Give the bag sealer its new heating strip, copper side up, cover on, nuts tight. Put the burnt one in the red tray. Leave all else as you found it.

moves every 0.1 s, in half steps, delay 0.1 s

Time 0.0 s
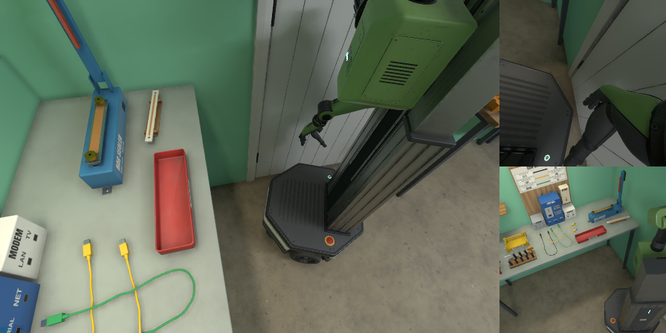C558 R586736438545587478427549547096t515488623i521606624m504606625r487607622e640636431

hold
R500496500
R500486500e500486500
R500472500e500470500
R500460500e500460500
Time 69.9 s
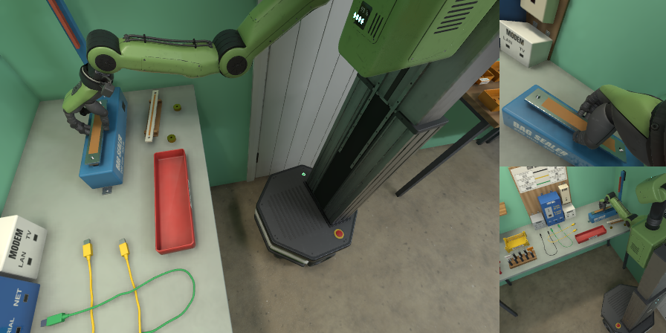C558 R400627359501600498403500477028t516526624i524569625m505569625r490541558e490592393

R501498502t499506498i499496499m501496499r500501498
R501496502t499505499i499497499m500497499r500502500
R502494499t500508498i499496499m500495498r500501501
R502494499t500516496i499492498m500492497
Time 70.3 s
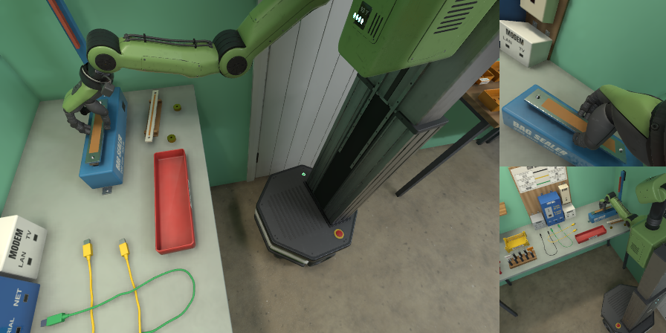C558 R400627359501600498403500477030t515524624i523569625m506569625r490543557e490592393

R502494499t502526492i499487497m500487496
Rt503534487i498483495m499483493
Ri498483495r500500499
Rt502531489i498484495m499484494
Rt502527491i499486496m500486495
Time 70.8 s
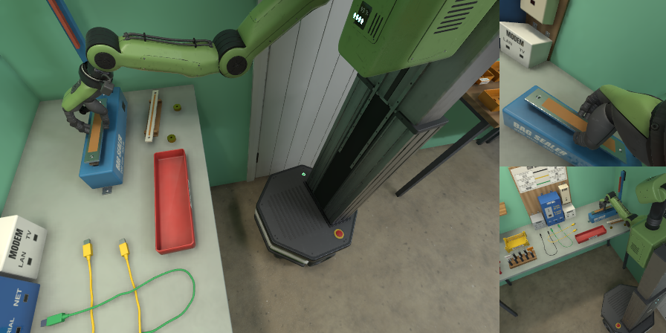C558 R400626359501600498403500477028t515526624i523568625m506568625r490543557e490592393

Rt501521494i499489497m500489496r500501499
R499498498t501515497i499493499m500492498
R499494498t500511498i499494499m500494499
R500490500t500508498i500496499m500496499
R500488500t500507499i500497499m500496499
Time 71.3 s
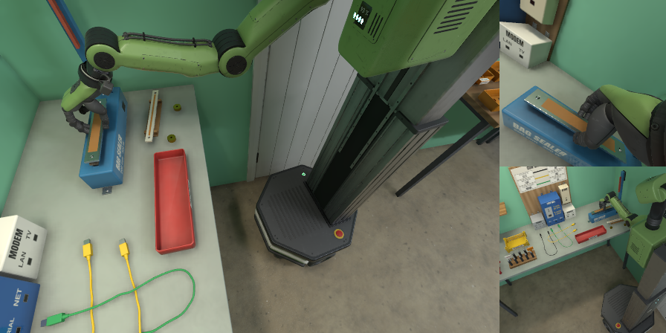C558 R400626359501600498403500477029t515524624i523569626m507569626r490543556e490592393

R500486500t500505499m500497499r500499501
R502486499t500507499m500496499r500499502
R502488499t501510498i499496499m500495498
R500490500t501512497i499495499m499494498r499500500
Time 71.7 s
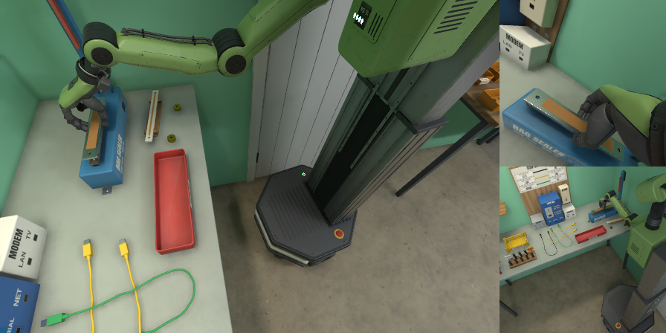C558 R400623359501600498403500477030t515523625i524569625m507569626r490543557e489591393

hold
R500498500t501513497i500494499r500501499
Rt501516496i499492498m500492497
Rt502519495i499491498m500491497r500500499
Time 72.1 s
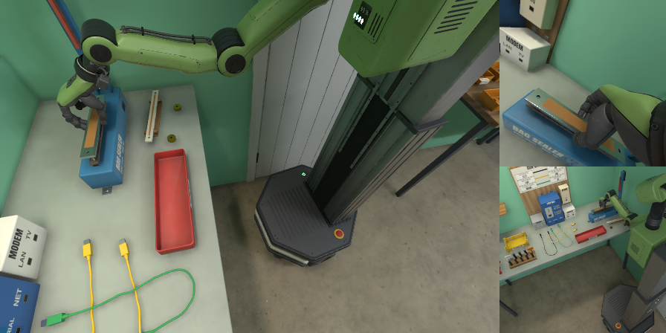C558 R400622359501600498403500477029t515524624i523569625m506569626r489543557e489591393

R502498499t502518496i499492498
R503490500
R507482505t501517496
R518484514500502500500t501515496i499493498m500493497
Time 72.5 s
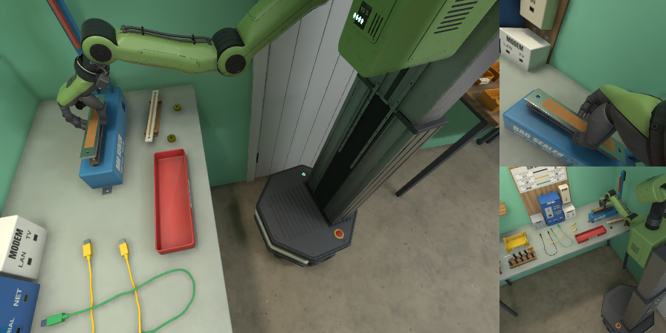C558 R400621359501600498403500477029t515525624i523569625m506569625r489543556e489591393

R530494525500504500500t501512497i500494499m500494498
R543502534500506500500t501510498i500495499m500495498
R554502540500508500500t501511497m500494498
R569502546502508499500
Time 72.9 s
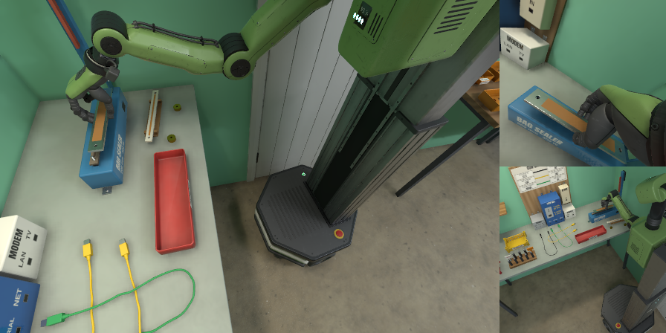C558 R406620364500600498402500480029t515524624i524569625m507569625r489543556e493596396

R583502549503508500500
R589510550503508500500t501516496i499493498m499492497
R589522547503506500500t502522494i498490497m499489496
R581542544502506499500t502524493i498488497m499488496
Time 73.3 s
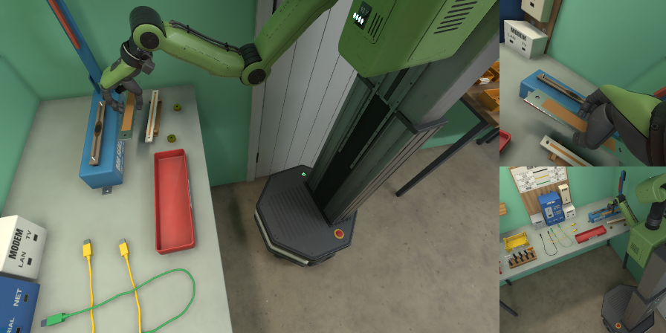C558 R423621374499600499401499485029t515524624i524569625m507569625r489543556e505608405

R569562536502504499500t502526492m499487496
R553570528i499488497
R540566521t502525493m500488496
R529556517t501522494i499490497m500490496
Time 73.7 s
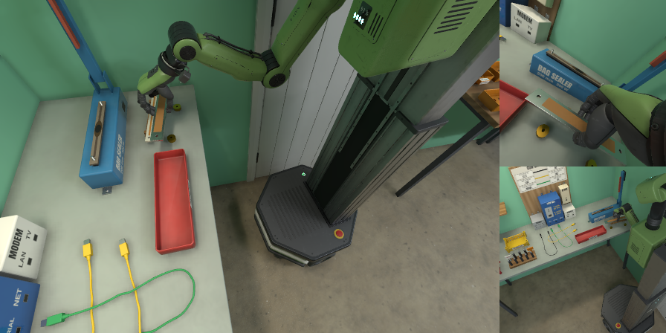C558 R438632382499600500401499488028t515525624i523568625m506568625r489543556e521617415

R522546513t501517496i499492498m500492497
R514534507t500513497i500494499m500494498
R505524503t500510498i500496499m500495498
R500512500t500508499i500497500m500496499
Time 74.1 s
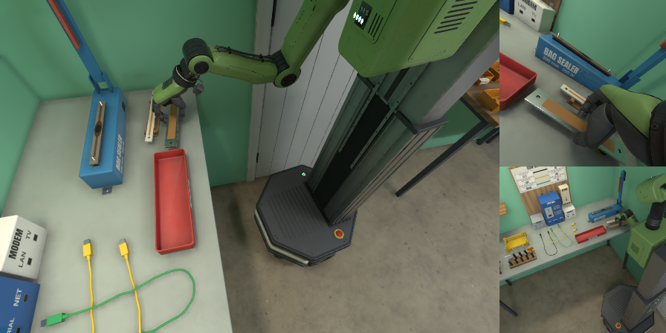C558 R443643385500600501401500488029t515524624i523568625m506568625r489543556e529619419

Rt500506499i499498500m500497499r500500501
R502500499r500499502
Rt501505499i500498499m500497499
Rt500503499i500499499m500498499
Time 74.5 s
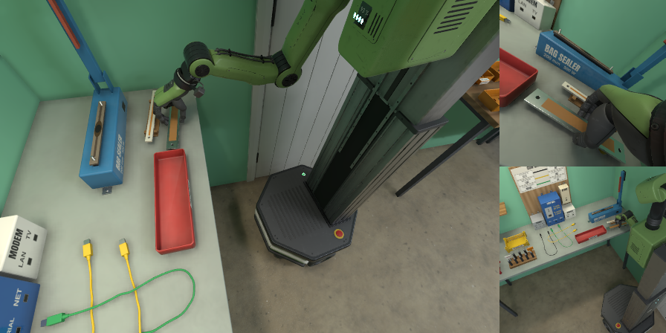C558 R443645385500600500401500488030t515524625i523569626m506569626r489543557e530619419

R500500500t500501500i500499500m500499500r500500499
Rt500499500i500501500m500501500r500501499
Rt500498500i500502500m500502500
Rt500497500i500504500m500504500
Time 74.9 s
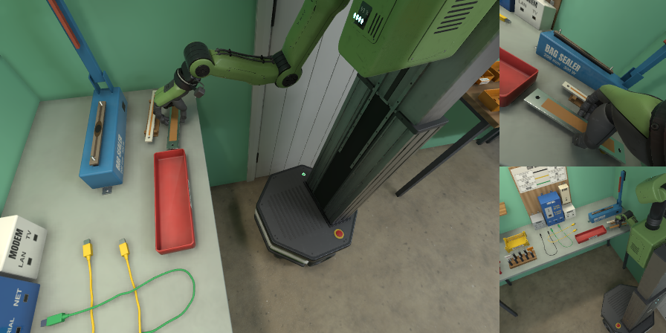C558 R443645385500600500401500488033t515522625i524570625m506570626r489543557e530619419

Rt500496500i500505500m500505500
Rt500497500r500498504
Rt500499500m500501500r500499505
R500498500r500499505
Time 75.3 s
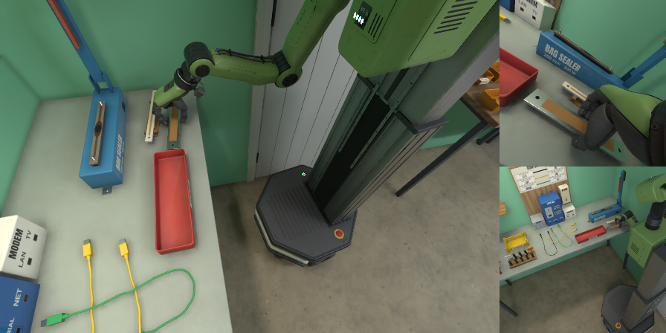C558 R443645385500600500401500488041t515518625i524575625m506575626r490542559e530619419

R500488500i500499500r500499505
R497478497r501499504
R489470494
R481462490
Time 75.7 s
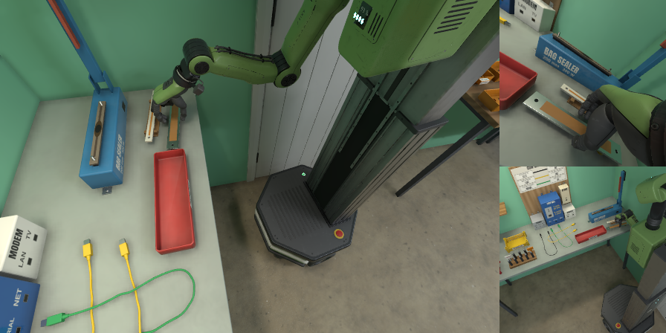C558 R442641385500600500401500488041t515519625i524574625m506574626r490540565e529619419

R474452486t500501500r500500501
R467442481
R456432474
R447428470500498500500
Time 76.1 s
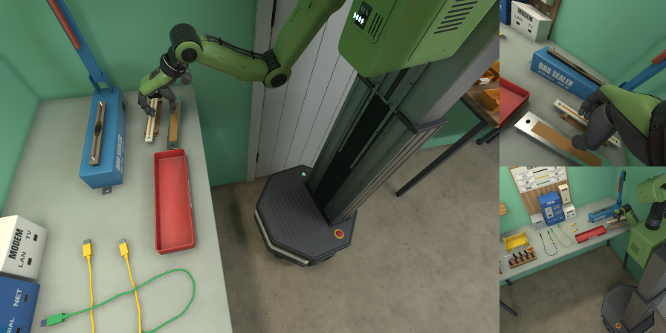C558 R436630381500600500401500488040t515519625i524574625m506574626r490540566e520616414

R433440463500496500500
R422458457499494498500
R415476452497492500500
R417490451498492501500
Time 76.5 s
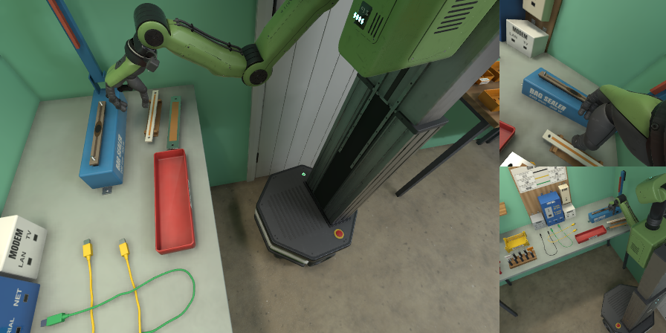C558 R421619373501600499401501485040t515519625i524574625m506574626r490540566e505608405

R427498453498492501500
R436502458498492501500
R447514464498494501500
R458528470498496501500
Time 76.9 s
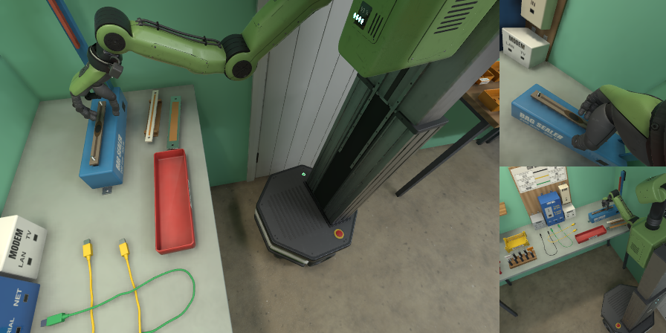C558 R405618363501600499402501479040t515519625i524574625m506574626r490540566e493596396

R472540480498496501500
R482542489
R492536494
R497524497
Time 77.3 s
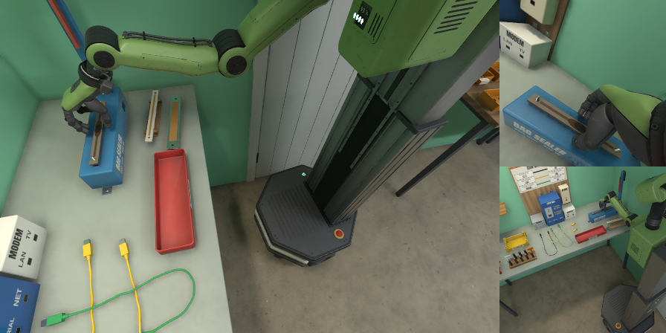C558 R400627359501600498403501477040t515519625i524574625m506574626r490540566e490592393

R500514500
hold
hold
hold
Rt500509500i500492500m500491500
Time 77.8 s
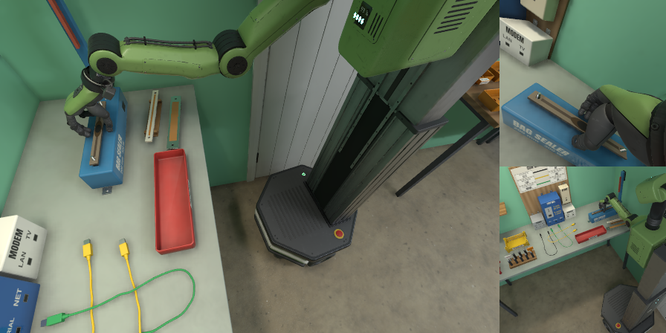C558 R400629359501600498403500477040t515519625i524574625m506574626r490540566e490592393

Rt500513500i500488500m500487500
Rt500506500i500494500m500494500
Rt502517496i499492498m499492497r500500499
Rt504536483i497482493m499483491r500500497
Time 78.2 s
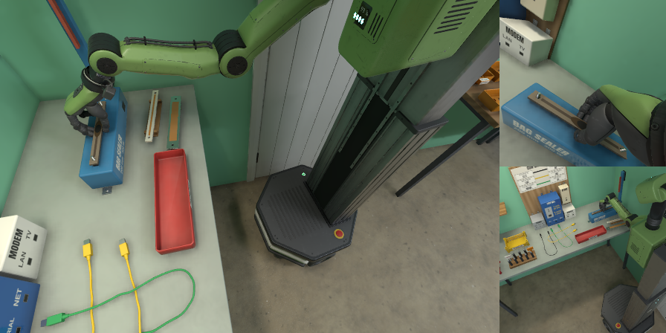C558 R400629359501600498403500477020t515529625i524565625m506564626r490540566e490592393

Rt508551467i496473487m498473485
Rt509552463i496471486m498472484r500500497
Rt509550464r500500497
Rt507547469i495474488m497475486
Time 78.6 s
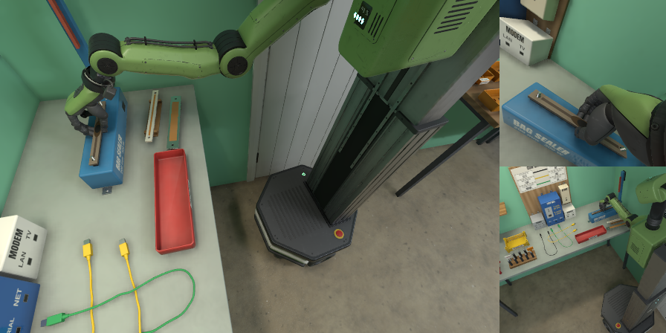C558 R400629359501600498403500477013t516534624i524562624m507562624r490541562e490592393

Rt505542475i496478491m498479489r500500497
Rt504535481i496482493m498482491
Rt503529487i497486495m501486494r500501497
R498498501t504521492i500490497m504489496r500501497
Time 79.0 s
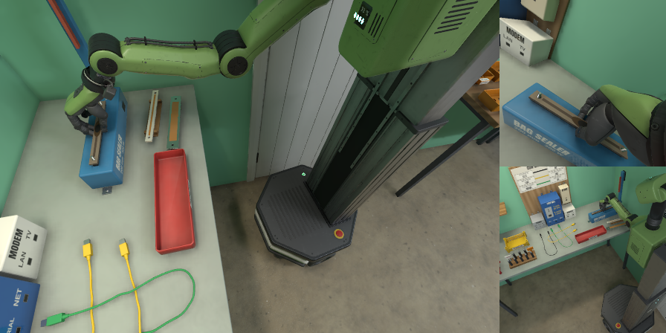C558 R400629358501600498403500476014t514533624i522562625m504562624r490541559e490592393

R500496503t501513496i501494498m500493498
R500494500t500509498i500496499m500495499r500501497
R500494500t500510497i500495499m500495498
Rt500515495i499493498m500493497r499501499
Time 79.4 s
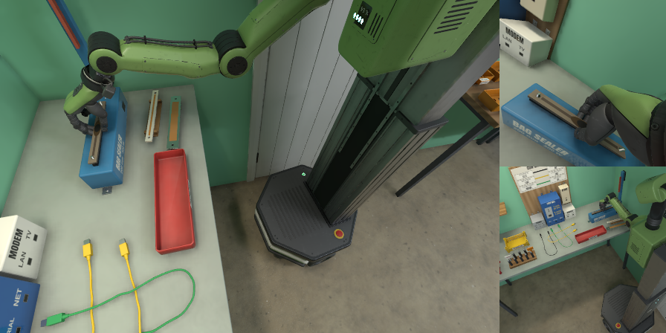C558 R400628359500600498403500477016t515532624i524563625m506563625r490542555e490592393

R500496500t501519493i499491497m499491496
Rt501523491i498489496m499489495
Rt502526489i498488495m499487494
Rt502529487i498486495m500486493
Rt503531486i498485495m500485493
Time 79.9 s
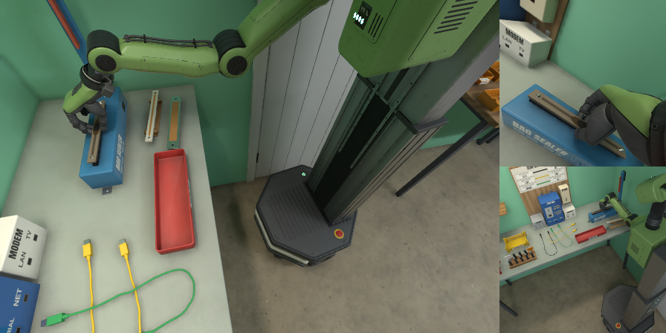C558 R400628359501600498403500477014t515533624i523562625m505562625r489543555e490592393

Rt503533484i498484494m500484492
R502498499t503531486m499485493
R503496500t502528488i498486495m499486494
R502494499t502524490i497488496m499488495
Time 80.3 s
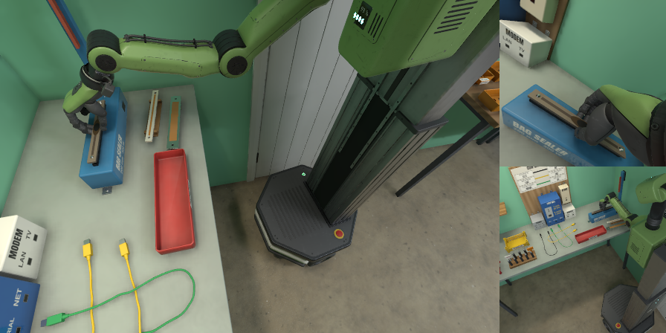C558 R400627359501600498403500477014t515533624i524562625m506562625r489543555e490592393

R500494500t501521492i498490497m500490496
Rt501518493i498491497m500491496
Rt500516494i499492497m500492496
Rt500515495m500492497
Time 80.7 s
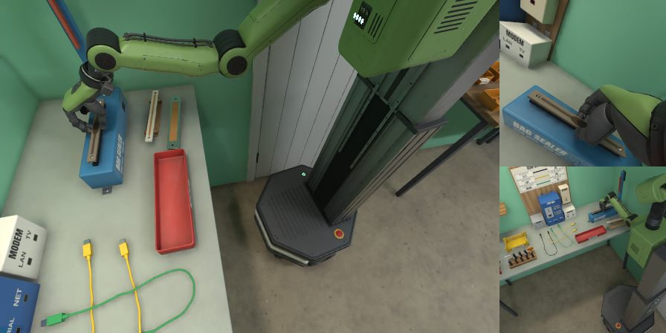C558 R400626359501600498403500477015t515533624i524562625m506563625r489543555e490592393

Rt501519493i498490497m499490496
R500498500t503530487i498485495m499485493r500500501
R502496499t503533485i497484494m499484492
R502492499t503534484i497483493m499483492
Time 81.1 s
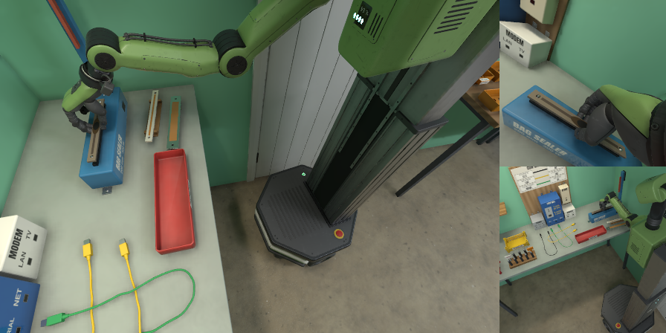C558 R400626359501600498403500477014t515533624i524562625m506562625r489543556e490592393

R501490502t503532485
R500486500t503531486i498484494m499484493
R500484500t503529488i499485495m500485494
R500484500t503527489i499486495m500486494
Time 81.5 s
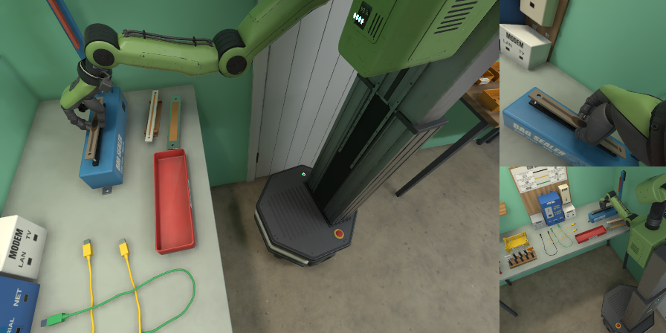C558 R400624359501600498403500477014t515533624i523562625m506562625r489543556e490592393

R500488500t502524491i499488496m499487495
R500492500t501520493i498490497m499490496
Rt501516495i499492498m499491497
Rt501514496i499493498m500493497
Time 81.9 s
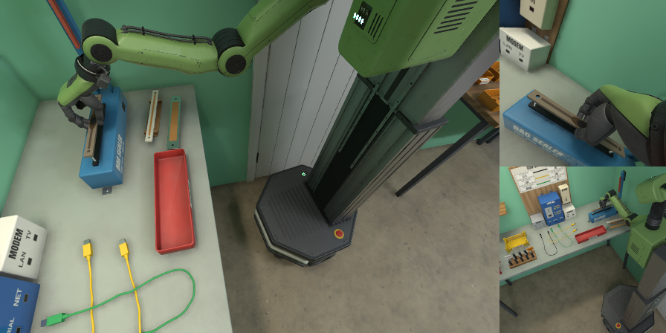C558 R400622359501600498403500477015t515532624i523562625m506562625r489543556e489591393

Rt501513496i499494498
Rt501512496i499495498
R500494500m500494497
R500484500t501517495i499493498m500492497
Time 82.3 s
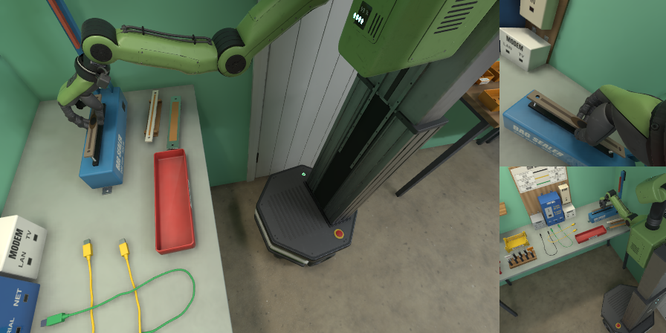C558 R400622359501600498403500477015t515532624i524562625m506562625r489543556e489591393

R504476502t502524491i498489496m499488495
R511472501t503530488i498486495m499485493
R525476504503498500500t503528488
R539482508503496500500t503527489
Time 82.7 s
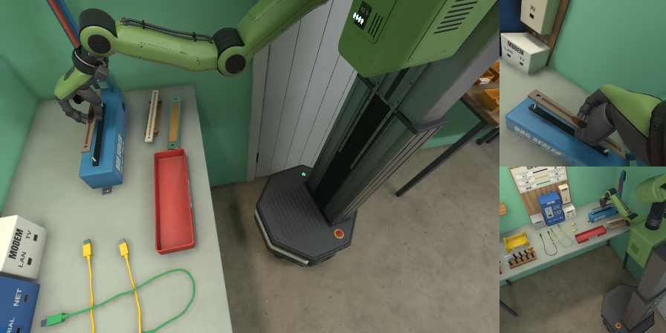C558 R402617359500600498403500477014t515533624i524562625m506562625r489543556e489591393

R553488512504494502500t502525490i498487496m499487494
R564488516504492502500t502523491i498488496m499488494
R567488516504494499500t502520493i498490497m500489496
R560490514504494499500t501517494i498491497m500491496
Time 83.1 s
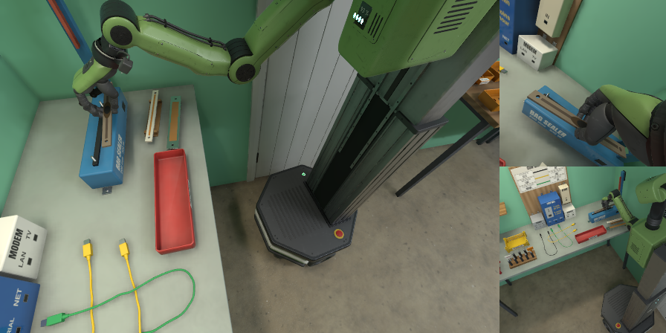C558 R413614362499600501404499472014t515533624i524562625m506562625r489543556e495598395

R547494512t501515495i499492498m500492497
R536496508502498499500t501513496i499493498
R522496504502498499500m500493497
hold
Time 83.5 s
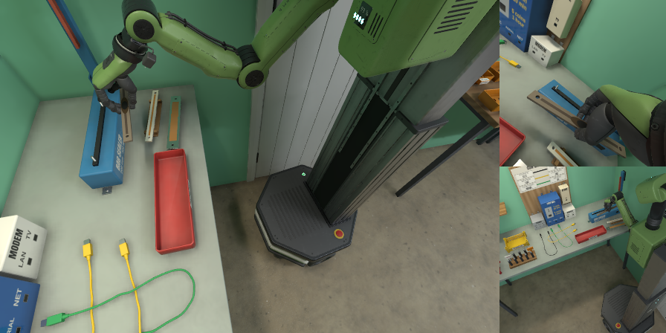C558 R423612365499600503405500470015t515532624i523562625m506562625r489543556e501604397

hold
hold
hold
Rt501515496m499492497
B500500506
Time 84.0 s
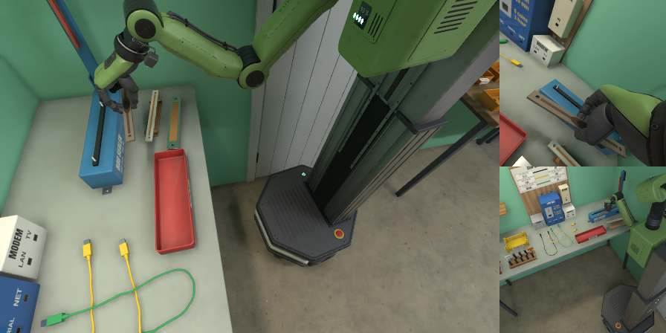C558 R423612365500600503405501469015t515532624i523562625m507562625r489543556e502604397

B500500516
B500500529
R500500497t501512496i499494498m500493497 B500500540
Rt501511497m500494498 B500500550
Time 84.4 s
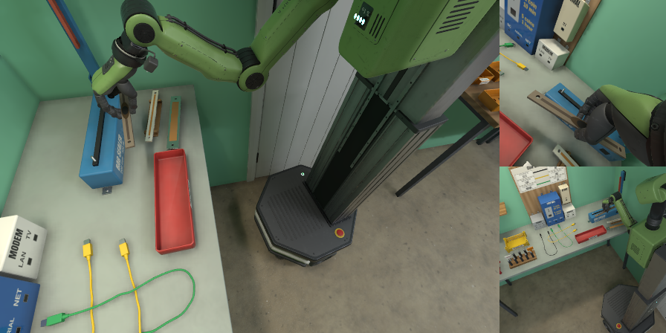C558 R424612358499600503406500465015t515532624i523562625m506562625r489543556e501604393

R502500499t501510497i500495498 B500500559
R502500499t501511497 B500500566
Rm500494497 B500500571
Rt501514496i499494499m500493497 B500500575
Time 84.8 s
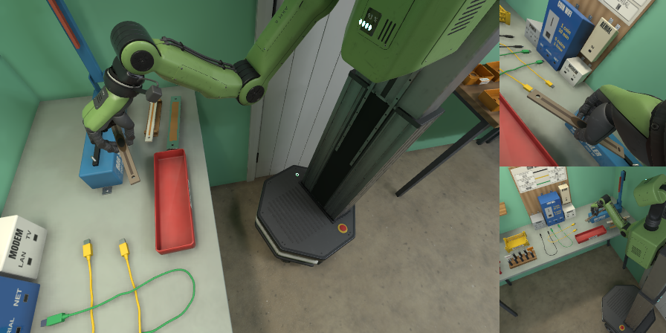C558 R430612331499600503414501449015t515531624i524562625m506562626r489543556e500604379

R502498499t501515495i499493498 B500500578
Rt501516495m499492497 B500500578
Rt501515496 B500500577
R500500500498500501500t501513496i499494498m500493497 B500500574
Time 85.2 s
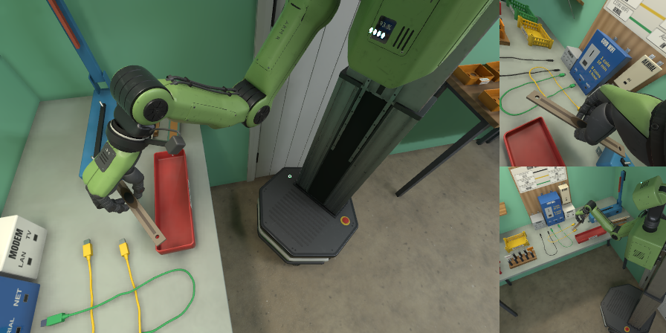C558 R446612296499600502428501431015t515532624i524562625m506562625r489543556e502604359

B500500569
Rt501512496 B500500562
Ri499495498m499494497 B500500554
B500500544
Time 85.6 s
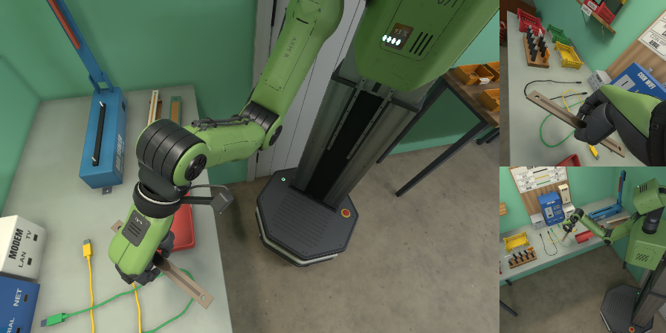C558 R466612269498600501444500417015t515531624i524562625m507562625r489543556e508604342

Rt502517495i498493498m499492497 B500500534
R500498503t502524491i498489496m500489495 B500500522
Rt503529488i498486495m499486494 B500500511
R498500501t503528489m499486494
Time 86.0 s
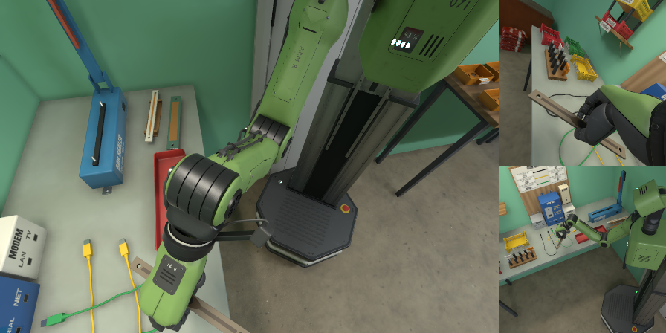C558 R479612257497600501453500412015t515532624i523562625m506562625r489543556e513604334

R498500501t503527489
Rt503525490i498487496m500487494
Rt502523491i498489496m500489495
Rt502520493i498490497m500490496
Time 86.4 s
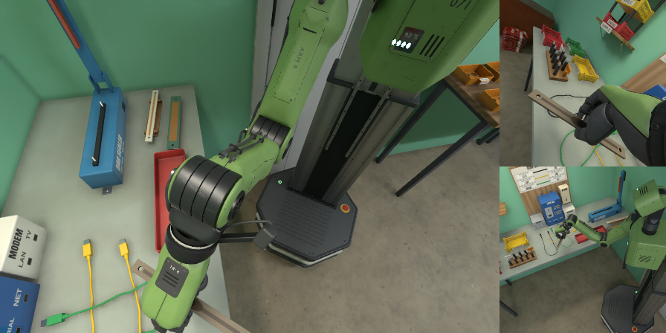C558 R479612256497600501453500412014t515532624i524562625m506562625r489543556e513604334

Rt501518494i498491497m500491496
Rt501516495i499492498m500492497
Rt501514496i499493498m499493497
Rt501513496i499494498
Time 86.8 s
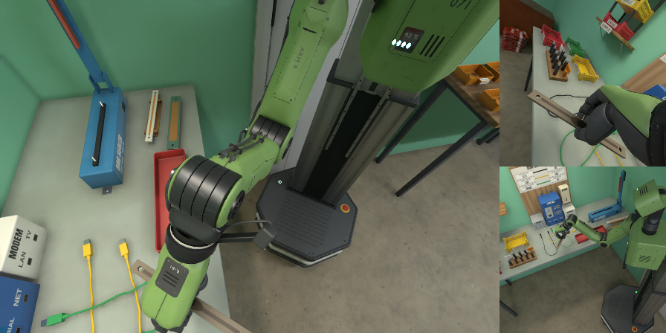C558 R479612256497600501453500412015t515532624i524562625m507562625r489543556e513604334

R500500500500500500500t501512496m499494497
R497502505500502500500t501511497i499495498m500495498
R493508514502506499500t501514496i499494498m500494498
R487512525502512499500t502520493i499491497m500491496
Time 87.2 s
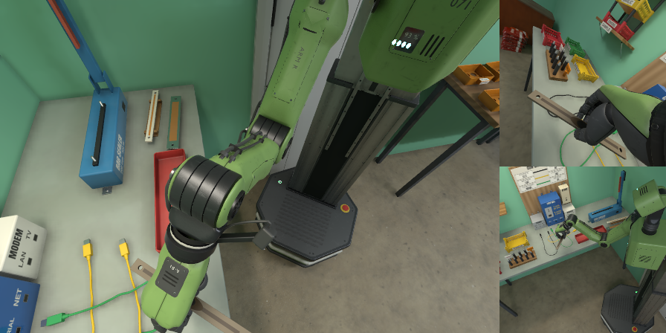C558 R479612257497600501453500412015t515531624i523562625m506562625r489543556e513605335

R481516533502516496500t502524491i498489496m500489495
R476516545502520496500
R471516558503524497500
R466518567503530497500i499488496m499488495
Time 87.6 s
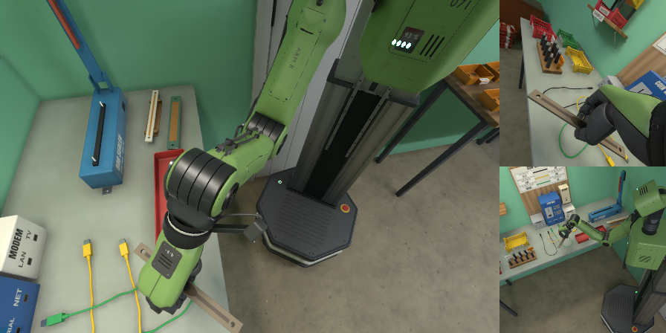C558 R475616264500600503443502418014t515532624i523562625m507562625r489543556e510607340

R464520574503534497500t502524491
R466520580502534499500
R468520582503534500500t502522492i498489497
R468520584501534502500t502521493i498490497m499489496
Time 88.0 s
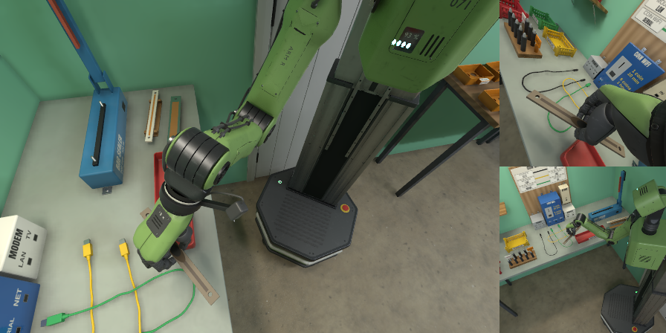C558 R468620279502600504425504434014t515532624i524561625m507562625r489543556e504611353

R470522587501534502500t502519493i498491497m499490496
R473524588500534503500t502517494i499492497m499491496
R476524585498534504500t501515496i499493498m499492497
R479522579500530506500t501514496m499493497
